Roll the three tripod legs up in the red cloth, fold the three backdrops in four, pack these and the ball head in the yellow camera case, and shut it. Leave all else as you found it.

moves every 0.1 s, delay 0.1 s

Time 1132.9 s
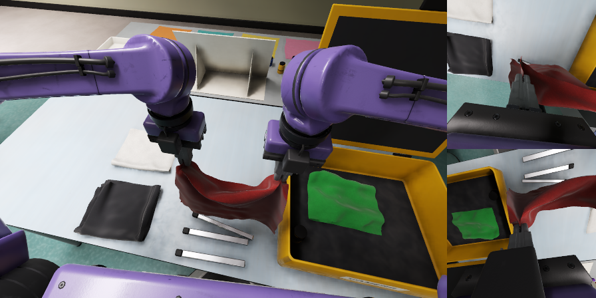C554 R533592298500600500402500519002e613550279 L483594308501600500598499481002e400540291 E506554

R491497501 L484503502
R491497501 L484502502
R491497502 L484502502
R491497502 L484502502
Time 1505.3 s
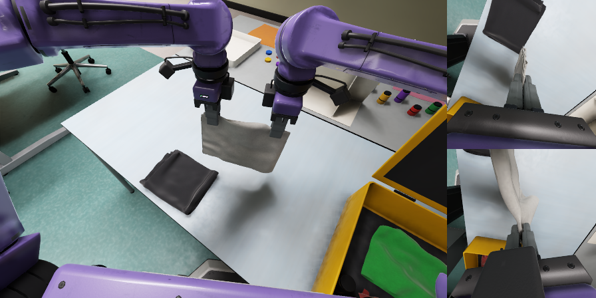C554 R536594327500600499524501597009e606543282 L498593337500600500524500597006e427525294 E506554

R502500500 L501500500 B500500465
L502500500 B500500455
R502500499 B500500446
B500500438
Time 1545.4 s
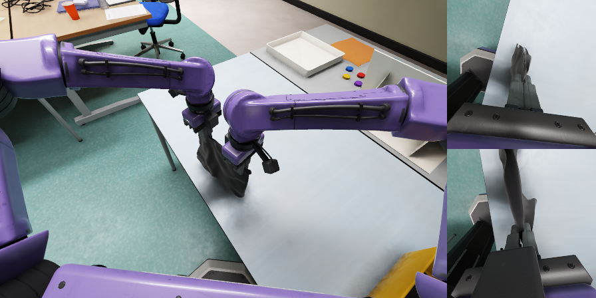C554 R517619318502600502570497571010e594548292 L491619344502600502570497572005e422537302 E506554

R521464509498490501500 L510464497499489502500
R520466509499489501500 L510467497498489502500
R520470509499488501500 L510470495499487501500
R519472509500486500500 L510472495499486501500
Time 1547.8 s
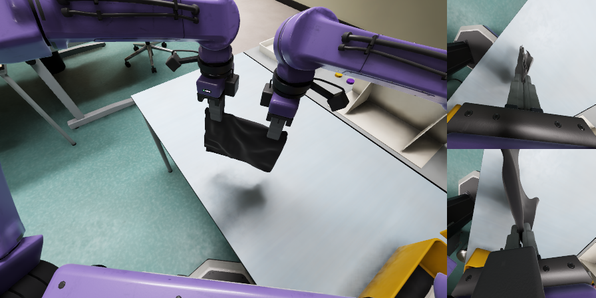C554 R534594326499600500536500593010e607545283 L500593340500600501535499594005e432523293 E506554

L501500499 B500500451
B500500443
B500500437
B500500431
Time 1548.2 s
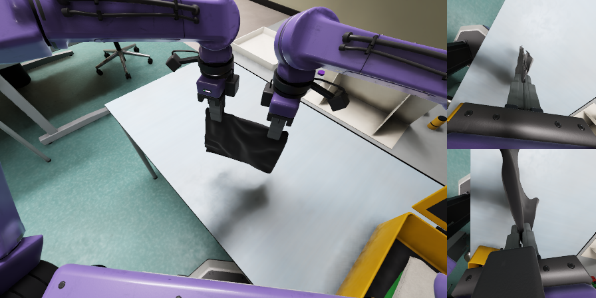C554 R535594326499600500536500593010e607545283 L500593340500600501535499594005e432523293 E506554

R501500499 L501499500 B500500427
B500500422
L501500500 B500500418
L501500499500501500500 B500500415
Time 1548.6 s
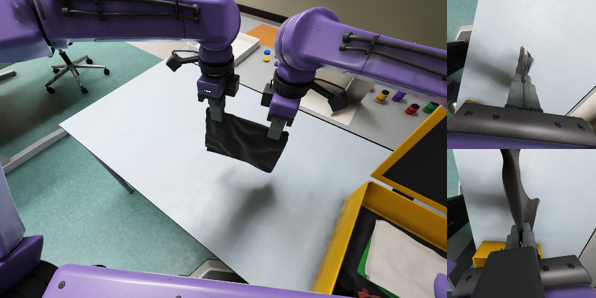C554 R535594326499600500536500593010e607545283 L500593340500600501535499594005e432522293 E506554

B500500413
B500500412
B500500411
B500500411
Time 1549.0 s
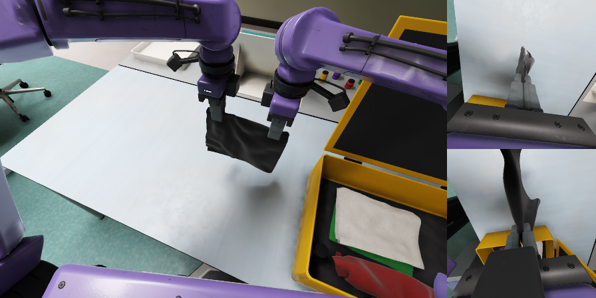C554 R535594326499600500536500593010e607545283 L501593340500600500535500593005e432523293 E506554

B500500412
B500500414
B500500416
B500500420
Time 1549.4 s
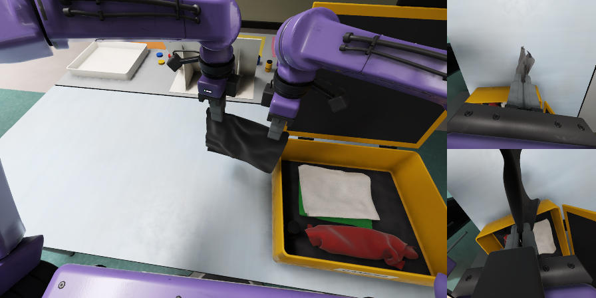C554 R535594326499600500536500593010e607545283 L501593340500600500536500593005e432523293 E506554

B500500424
B500500429
B500500434
L499500500 B500500441
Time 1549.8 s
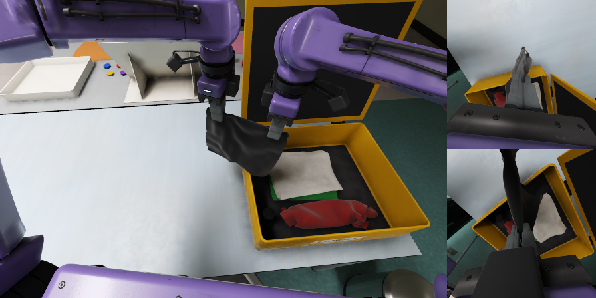C554 R535594326499600500536500593009e607545283 L501593340500600501536500593005e432523293 E506554

B500500448
B500500455
R499499500 B500500462
B500500470
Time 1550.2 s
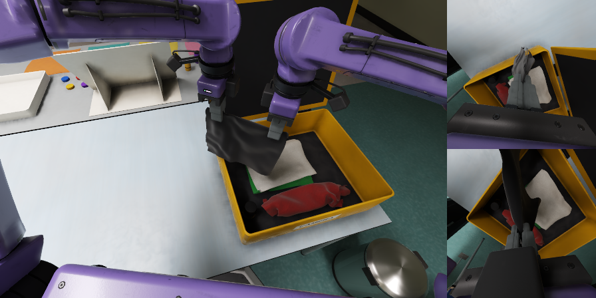C554 R535594326499600500536500593009e607545283 L500593340500600501536500593005e432523293 E506554

L499499500 B500500478
R499500500 B500500487
R498500500 L498499500
L498500500
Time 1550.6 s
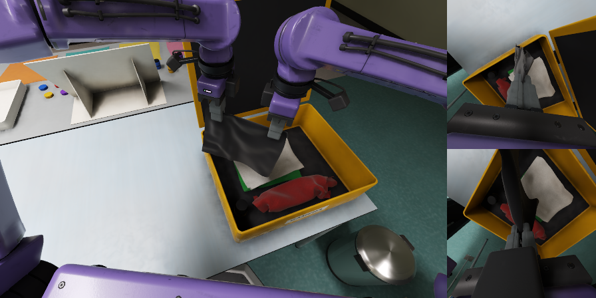C554 R534594326499600500536500593009e606545283 L500593340500600501536500593005e432523293 E506554

hold
hold
hold
hold
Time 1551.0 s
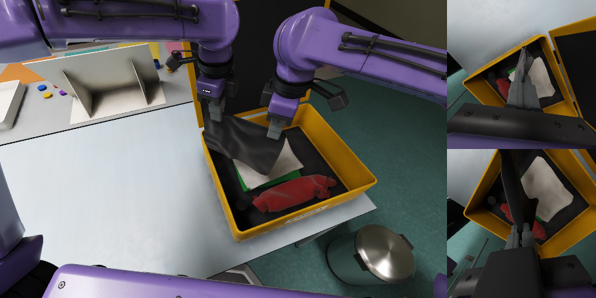C554 R534594326499600500536500593009e607545283 L500593340500600501536499593005e432523293 E506554

hold
hold
hold
hold
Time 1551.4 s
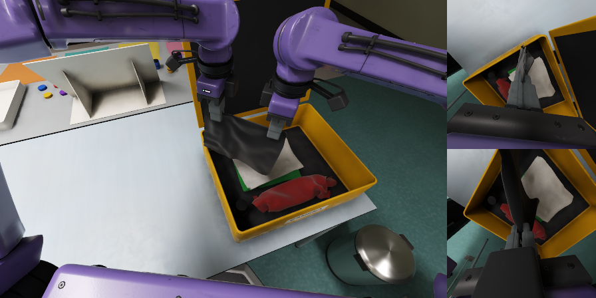C554 R534594326499600500536500593009e606545283 L500593340500600501536500593005e432523293 E506554

hold
hold
hold
hold
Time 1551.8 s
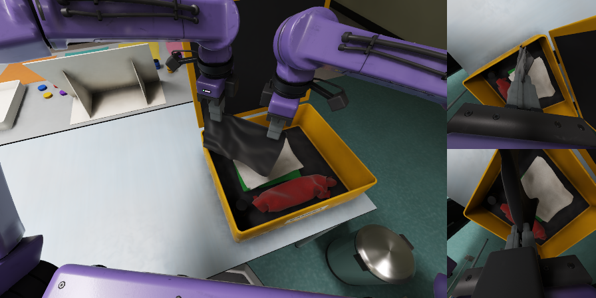C554 R534594326499600500536500593009e606545283 L500593340500600501536500593005e432523293 E506554

hold
hold
hold
hold
hold
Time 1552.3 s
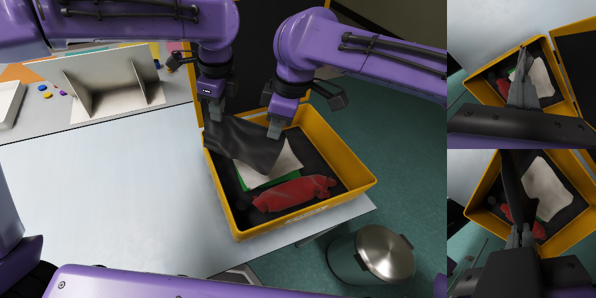C554 R534594326499600500536500593009e606545283 L500593340500600501536500593005e432523293 E506554

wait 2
R502500502500499500500 L501500501500499500500
R504500506500498500500 L503500503500498500500
R508500512500495500500 L506500506500495500500
R512500518500493500500 L509500508500493500500
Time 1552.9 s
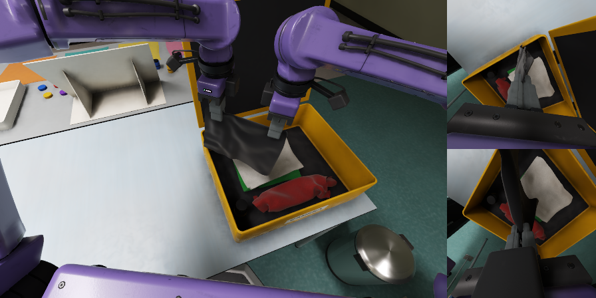C554 R535594327499600500535500594009e607545283 L501593340500600501534500594005e433523293 E506554

R516500524500490500500 L512500511500490500500
R518500528500488500500 L514500513500489500500
R519500530501487500500e499513507 L515500514500488500500
R518501531501487500500 L515500515501488500500
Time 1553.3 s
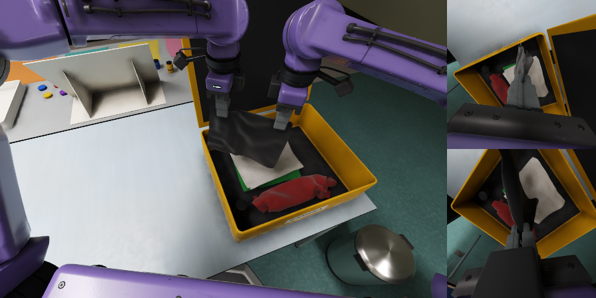C554 R540594335499600499524501597009e607547284 L504593344500600500524500597005e437523294 E506554

R517500531501487500500 L514500515501487500500
R516501530500487500500 L514500514501487500500
R515500530500487499500 L513501514500487500500
R514501530501487500500 L513501514500487499500
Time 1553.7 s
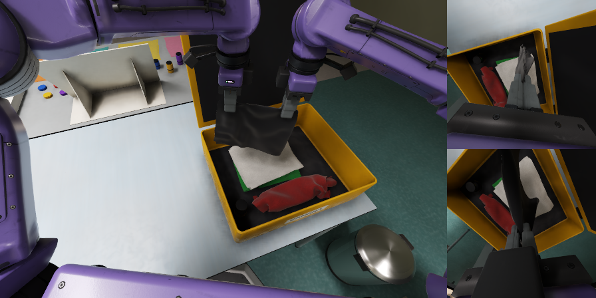C554 R545594345498600499509501600009e605551287 L509593349499600501510499600005e444524295 E506554

R513501530501487500500e489511511 L513501514500487499500
R512502530501487500500e488513512 L513501514500487500500
R512502532501488500500 L513502515501487500500
R512504534501488500500 L513504515501487500500
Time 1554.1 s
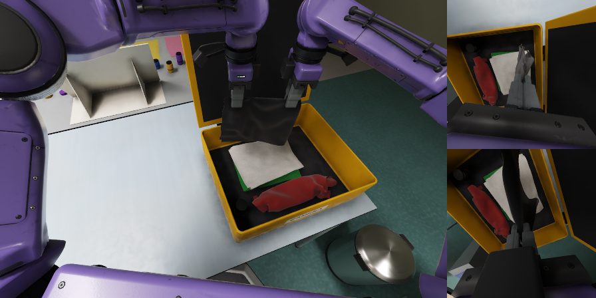C554 R550594355498600499494501600009e602554290 L513593353500600500495500600005e451526297 E506554

R511507535501488500500 L514507515501487500500
R509510535500487500500 L514510515500487500500
R508512532500487499500 L512512514500487500500
R506513528501487500500 L510513513500487500500
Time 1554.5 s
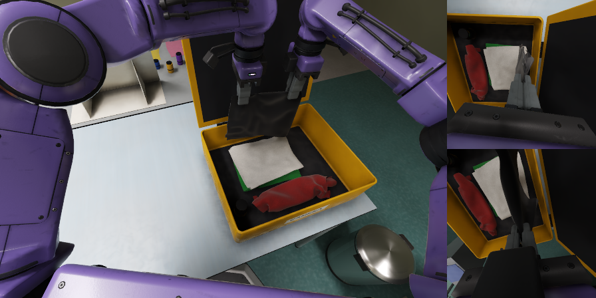C554 R553596366498600499480501598009e595558294 L518596358499600500481499598005e458530299 E506554

R504514521501489500500 L507514510500489499500
R501515514501491500500 L503515507501491499500
R500517509e493512504 L501517504501494500500
R499519506501497499500e497514503 L500519503501496500500
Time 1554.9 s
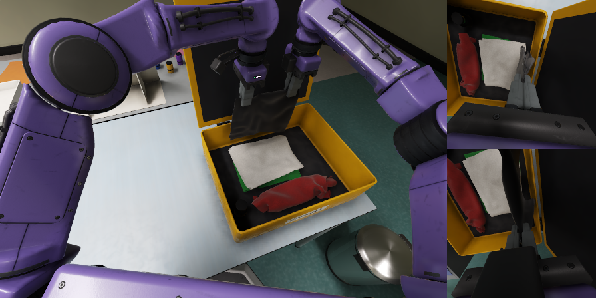C554 R555601373499600499468501595009e589561298 L520600361500600500469500595005e462535301 E506554

R499520504501498500500 L500520502
R499520503 L500520502500498500500
R500516502 L500516501
R499511501 L500511500
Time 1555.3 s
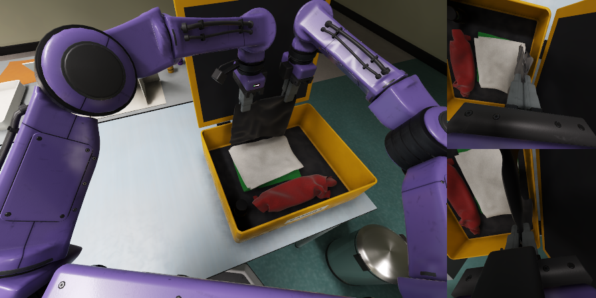C554 R554608374499600499466500594009e588565298 L520607362500600501466499594005e463537302 E506554

R500506500 L500506500
hold
R500501499
hold
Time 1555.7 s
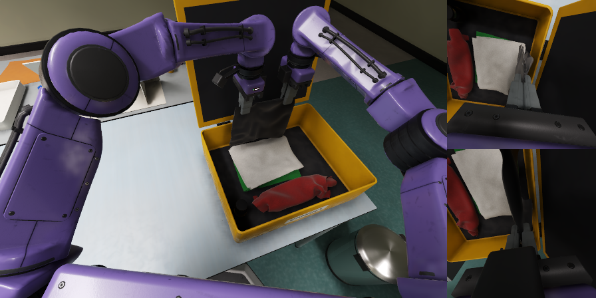C554 R555610375499600500466500594009e588566299 L520609362499600501466499594005e463538302 E506554

hold
hold
hold
hold
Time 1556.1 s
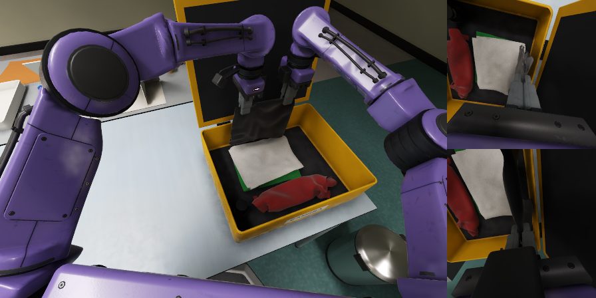C554 R554610374499600500466500594009e588566299 L520609362499600501466499594005e463538302 E506554

hold
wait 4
R500501500 L500501499
R500502499 L500503498
R501506498 L500506497
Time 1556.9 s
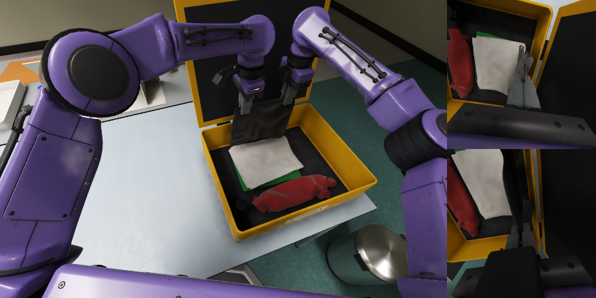C554 R554610375499600500466500594009e589566299 L520609362499600501466499594005e463538302 E506554

R501509496 L501509496499499500500
R502512494 L501512494
R503515492499499500500 L502515492
R504517490 L503517490
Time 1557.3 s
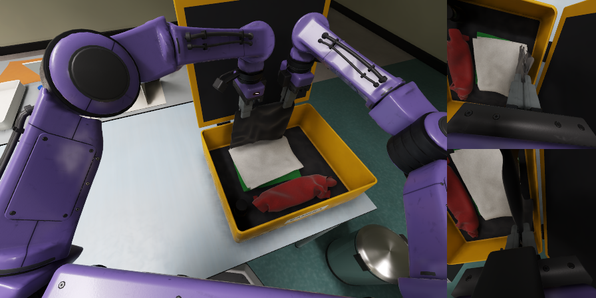C554 R555613373499600500466500594009e590567298 L520612361499600500465500594005e463538302 E506554

R504518488 L504518488
R505519487500500500500 L505519486e498500501
R505520486e518513493 L505519485
R505520485 L505520485
